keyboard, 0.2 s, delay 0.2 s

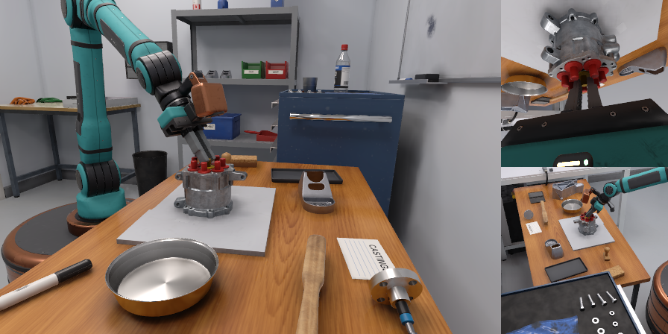R -94 160 651, 51 80 -33, 55 0 83, 11. Camera 287, 0 27 96, 100 -1 0

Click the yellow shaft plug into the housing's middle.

> r4 s1 z15
